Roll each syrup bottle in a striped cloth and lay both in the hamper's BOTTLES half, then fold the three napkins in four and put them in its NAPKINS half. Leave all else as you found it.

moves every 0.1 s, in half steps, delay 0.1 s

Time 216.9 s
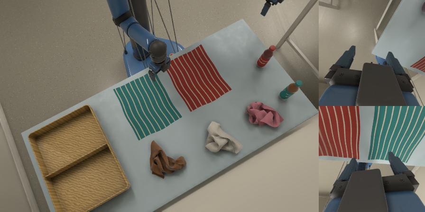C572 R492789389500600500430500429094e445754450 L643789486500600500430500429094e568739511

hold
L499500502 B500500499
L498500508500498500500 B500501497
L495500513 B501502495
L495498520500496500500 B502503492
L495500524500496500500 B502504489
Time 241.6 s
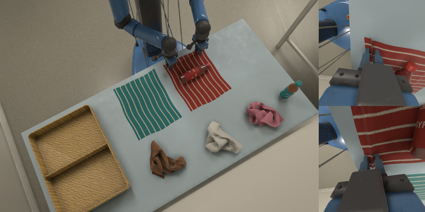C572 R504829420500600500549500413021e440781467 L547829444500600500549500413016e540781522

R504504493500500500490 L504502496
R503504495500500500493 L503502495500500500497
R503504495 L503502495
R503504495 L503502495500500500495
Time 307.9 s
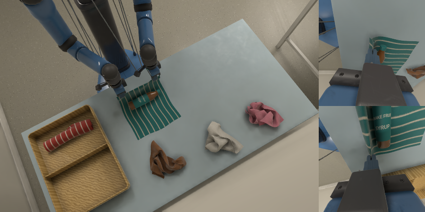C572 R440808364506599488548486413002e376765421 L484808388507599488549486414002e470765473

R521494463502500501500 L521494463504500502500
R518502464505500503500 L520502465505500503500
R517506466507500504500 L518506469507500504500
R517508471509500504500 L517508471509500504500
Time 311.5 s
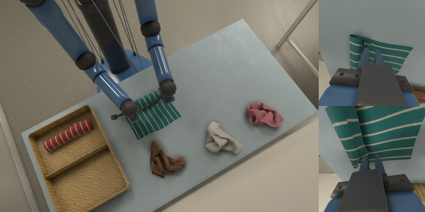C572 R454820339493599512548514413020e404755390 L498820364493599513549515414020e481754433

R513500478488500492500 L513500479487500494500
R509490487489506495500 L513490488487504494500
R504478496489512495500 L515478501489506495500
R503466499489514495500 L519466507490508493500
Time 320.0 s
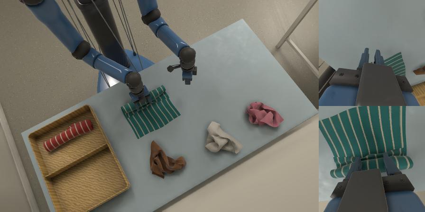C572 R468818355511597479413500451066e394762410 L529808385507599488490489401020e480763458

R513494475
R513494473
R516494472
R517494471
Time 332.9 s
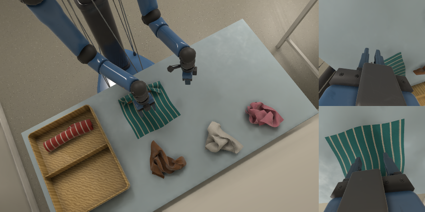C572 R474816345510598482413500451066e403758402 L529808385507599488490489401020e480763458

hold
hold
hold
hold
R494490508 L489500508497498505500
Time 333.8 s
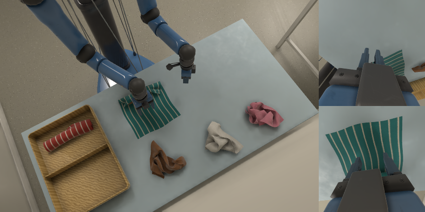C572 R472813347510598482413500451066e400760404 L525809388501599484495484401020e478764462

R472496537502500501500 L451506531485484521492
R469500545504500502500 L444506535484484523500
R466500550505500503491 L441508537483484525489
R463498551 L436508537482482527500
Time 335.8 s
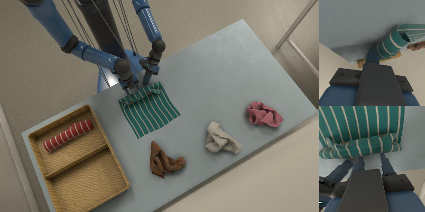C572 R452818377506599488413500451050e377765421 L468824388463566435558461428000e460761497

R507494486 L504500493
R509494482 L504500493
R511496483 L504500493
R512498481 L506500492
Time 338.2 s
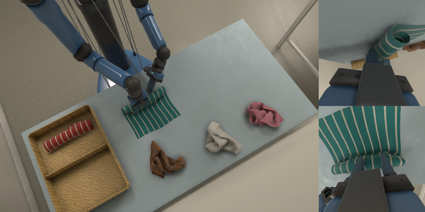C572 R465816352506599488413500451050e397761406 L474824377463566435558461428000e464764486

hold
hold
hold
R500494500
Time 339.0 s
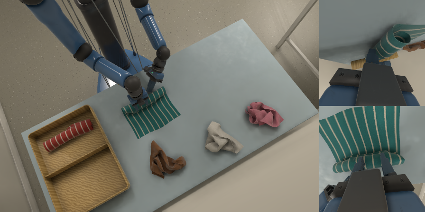C572 R466814353507599488413500451050e397761406 L474824377463566435558461428000e464764486

R479492537496500498500
R475494546496500498500
R474496547496500498500
R479504537
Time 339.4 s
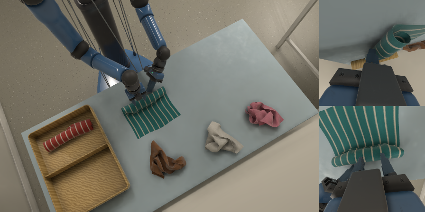C572 R462812360508599486413500451050e391763411 L474824377463566435558461428000e464764486

R487512525
R492516516
R495518511
R497520505
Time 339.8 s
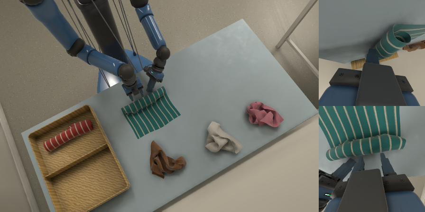C572 R458814366508598485413500451050e385764415 L474823377463566435558461428000e464764486

R500518500 L497500501
R501516498 L496500503
R503512495
R504504493 L503500499
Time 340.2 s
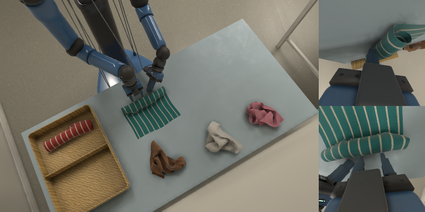C572 R458818367508599485413500451050e385764416 L473824378463566435558461428000e464764487

R505498489 L504500497
R506496487 L503500495
R507496486 L504500493
R508496484 L504498493
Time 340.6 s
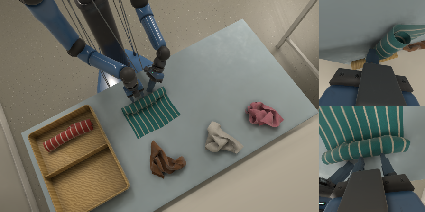C572 R459818364508599485413500451050e387764414 L474824377463566435558461428000e464764485

R512496481 L504498491
R513496479 L504500491
R511498479 L505500489
R512498477 L505500489
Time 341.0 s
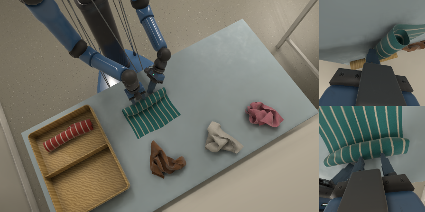C572 R462817360508599485413500451050e391763411 L475824375463566435558461428000e465764483

R512498477 L507500490
R513498475 L507500490
R514498476 L505500489
R514498476 L505500489
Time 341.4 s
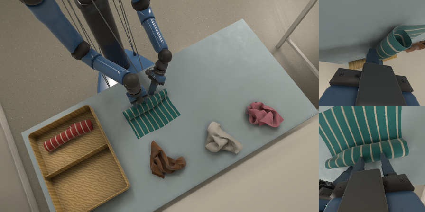C572 R464817355508599485413500451050e393762409 L476824373463566435558461428000e466765482

R513498475 L505498489
R513498475 L505498489
R513498475 L505500489
R512500477 L505500489
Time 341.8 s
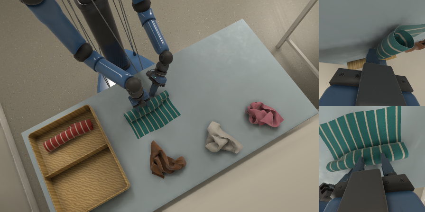C572 R467816350508599485413500451050e398761405 L477824371463566435558461428000e467765479

R512500477 L505500489
R511498479 L504500491
R512498481 L504498491
R510498485 L505498494
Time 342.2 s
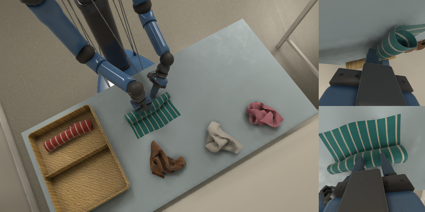C572 R470816345508599485413500451050e401759402 L479824368463566435558461428000e468765477

R510498485 L504500496
R507500486 L503500495
R506500487 L503500495
hold
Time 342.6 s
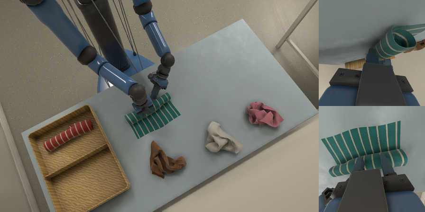C572 R472816341508599485413500451050e405757399 L480824367463566435558461428000e469765475

hold
hold
hold
R501492503
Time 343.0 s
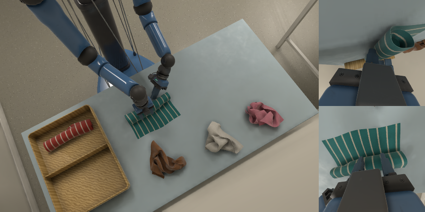C572 R473816340508599485413500451050e405757398 L480824366463566435558461428000e469765475

R503486504
R503484504
R499484506
R487488525498500499500
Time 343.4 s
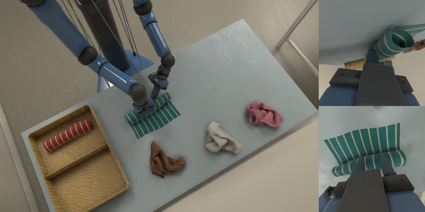C572 R473813341508599485413500451050e405757399 L480824366463566435558461428000e469765475

R475492546496500498500
R469494558495500497500
R469496558
R476504544498500499500
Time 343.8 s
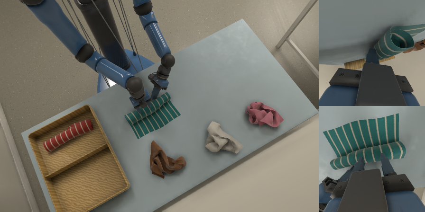C572 R469812349509598482413500451050e398761406 L480824366463566435558461428000e469765475

R485512526
R492520516
R495522511
R498520504 L499500502
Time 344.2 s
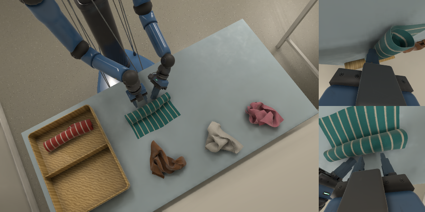C572 R464814357510598481413500451050e392763411 L480824367463566435558461428000e469765475

R500518500 L497498505
R501516498 L495498506
R502512496
R504504493
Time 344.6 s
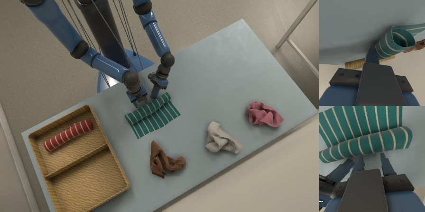C572 R464818357510598482413499451050e391763411 L479823367463566435558461428000e469765476

R505498489 L502500496
R507496486 L505500494
R508494484 L505500494
R511494483 L504500493
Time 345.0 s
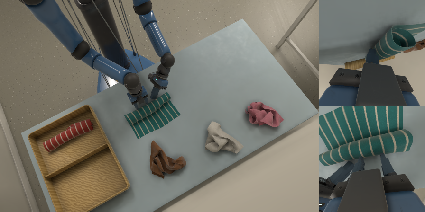C572 R466818354510598482413500451050e394762409 L480824367463566435558461428000e469765475

R511496483 L504500491
R510496480 L505498489
R511496479 L505500489
R513496478 L505500489
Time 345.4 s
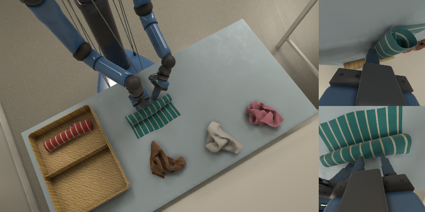C572 R468817351510598482413500451050e396761407 L481823365463566435558461428000e470765473

R514498476 L507500490
R514498476 L507498490
R513498475 L505500489
R513496475 L506500487
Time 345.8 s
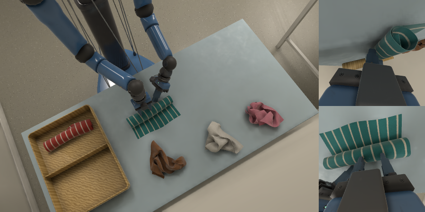C572 R471817345510598482413500451050e401759402 L482823362463566435558461428000e471765470

R513496475 L506500487
R513498473 L506498487
R514498476 L507500490
R513498478 L507500490
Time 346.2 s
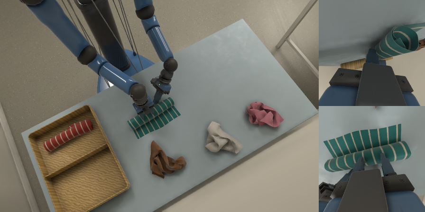C572 R474816339510598482413500451050e405757398 L484824359463566435558461428000e473765467

R511498479 L505498489
R511498479 L505498489
R510498480 L504500491
R509498482 L504500493
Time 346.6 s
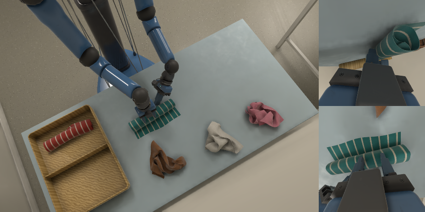C572 R476816335510598482413500451050e408755395 L485824357463566435558461428000e473764466

R510498485 L504500493
R509498487 L504500493
R506500487 L504498496
R504500493
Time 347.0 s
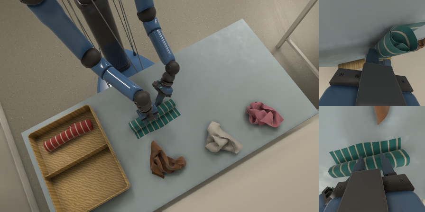C572 R479816332510598482413500451050e411753393 L486824356463566435558461428000e474764464

L500500500
hold
hold
hold
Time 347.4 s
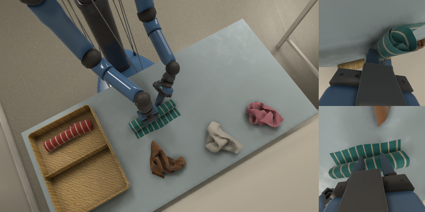C572 R479816331510598482413500451050e411752392 L486824355463566435558461428000e474764464

R498494499
R496488498
R494484499
R491484504
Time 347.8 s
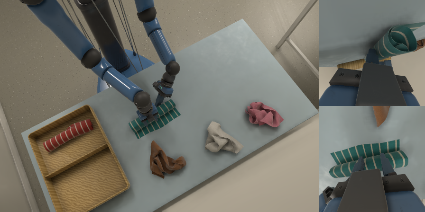C572 R478814330510598482413500451050e411753392 L486824355463566435558461428000e474764464

R481486524498500499500
R472490546496500498500
R468496560496500498500
R467498562496500498500
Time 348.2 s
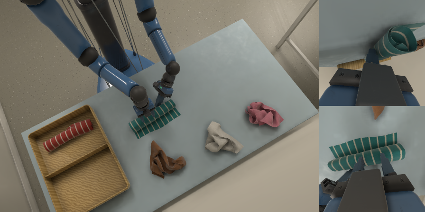C572 R473812339511597480413500451050e403758400 L486824355463566435558461428000e474764464

R475506546
R485514526
R493522514
R495526511
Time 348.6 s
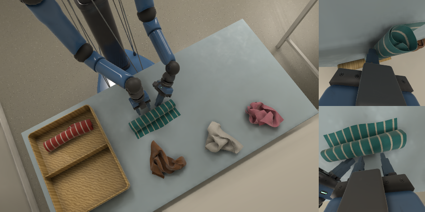C572 R469813346511597479413500451050e398761405 L486824356463566435558461428000e474764464

R497522505 L498500504
R500518500 L496498507
R502514496 L495498511
R502512496 L496500509
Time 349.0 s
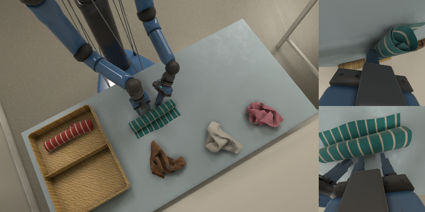C572 R469818346511597479413499451050e397761406 L485824356463566435558461428000e474764464

R504504493 L499500502
R505498489 L502500496
R506494487 L503500495
R507494486 L504500493
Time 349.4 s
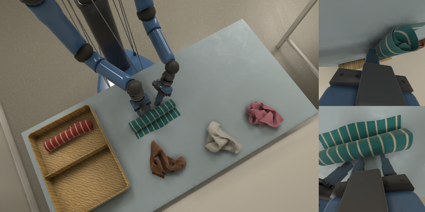C572 R470819345511597479413499451050e398760405 L485824357463566435558461428000e474764465

R508494484 L504498491
R511494483 L504498491
R512496481 L504500491
R510496480 L504500491
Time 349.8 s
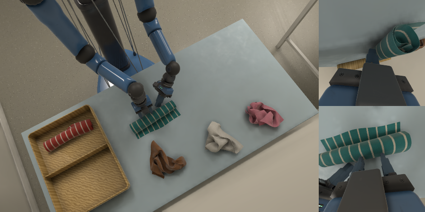C572 R472818341511597479413500451050e401759402 L486824355463566435558461428000e475764463

R511496479 L505500489
R513498478 L505500489
R513496478 L508498488
R512496477 L508498488
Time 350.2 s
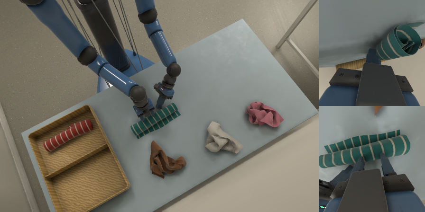C572 R475817336511597479413500451050e405757398 L488824352463566435558461428000e476764460

R513496475 L505500489
R513496475 L506500487
R514496476 L506498487
R514496476 L505500489
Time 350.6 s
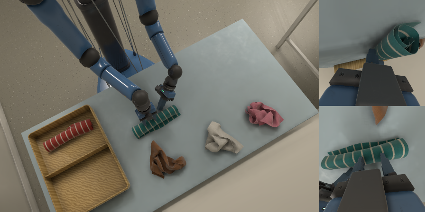C572 R478816330511597479413500451050e409754393 L489824350463566435558461428000e478763457

R512498477 L505500489
R512498477 L506498487
R511498479 L507500490
R511498479 L507500490
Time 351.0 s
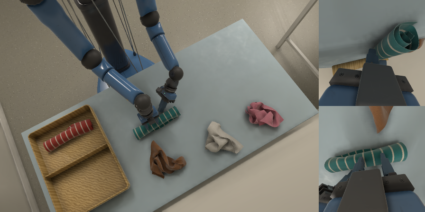C572 R480816326511597479413500451050e412751390 L490824347463566435558461428000e479762455

R510498480 L505498489
R512498481 L504500491
R511500483 L504500493
R510498485 L504498493
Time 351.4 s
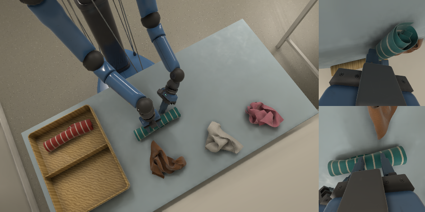C572 R483816321511597479413500451050e416748386 L492824345463566435558461428000e480762453

R506500487 L504500493
R505500489 L503500495
R503500495
hold
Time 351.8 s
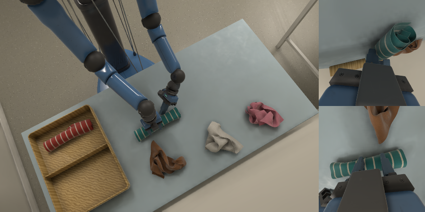C572 R484816319511597479413500451050e418745383 L492824344463566435558461428000e481761451

hold
hold
hold
R499490502499494502500
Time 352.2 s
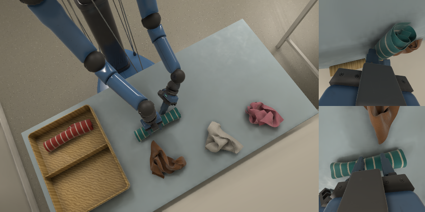C572 R484816319511597479413500451050e419745383 L492824344463566435558461428000e481761451

R499482502501488503500
R499478502500482504500
R498480504500480504503
R497488505500478504500
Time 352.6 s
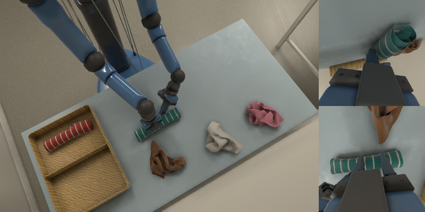C572 R484812319511597480418497442050e418745383 L492824344463566435558461428000e481761451

R497496505499474506506
R497500505499470506500
R499500506499468506508
R498500508499468506500
